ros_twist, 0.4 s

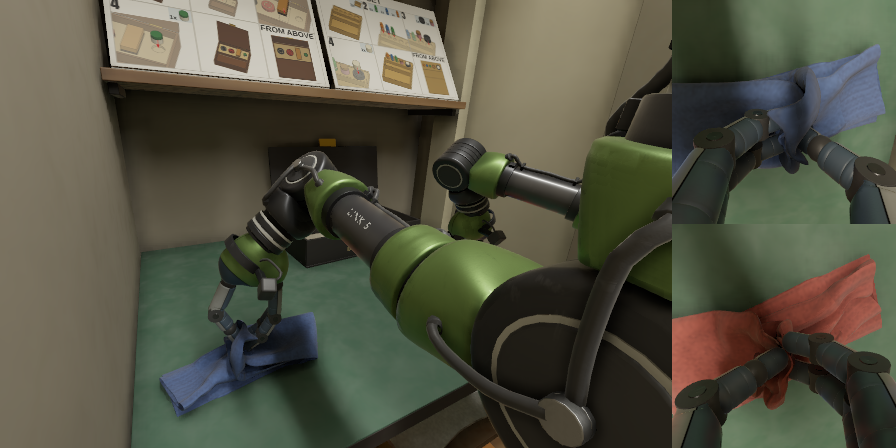R 465 -130 55, 4 15 -99, 17 97 15, 0, tips 0 -6 142, 12 7 145, -12 6 144. L 466 302 55, 2 13 -99, 18 97 14, 0, tips 0 12 144, 12 -2 147, -12 -5 145. Base. Camera 76 388 355, 82 -48 -31, -49 -87 4

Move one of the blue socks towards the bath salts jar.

right_twist: {linear: {x: 0.004, y: 0.014, z: -0.030}, angular: {x: -0.01, y: 0.01, z: -0.01}}
right_gripper: {position: 0.000}
right_thumb: {thumb_x: 0.000, thumb_y: -0.044, thumb_z: 0.020}
right_index: {index_x: 0.000, index_y: 0.039, index_z: 0.013}
right_middle: {middle_x: 0.000, middle_y: 0.041, middle_z: 0.016}
left_twist: {linear: {x: 0.001, y: 0.015, z: -0.030}, angular: {x: 0.00, y: 0.00, z: 0.00}}
left_gripper: {position: 0.000}
left_thumb: {thumb_x: 0.000, thumb_y: 0.045, thumb_z: 0.024}
left_index: {index_x: 0.000, index_y: -0.052, index_z: 0.023}
left_middle: {middle_x: 0.000, middle_y: -0.045, middle_z: 0.017}
cmd_vel: {linear: {x: 0.000, y: 0.000}, angular: {z: 0.000}}
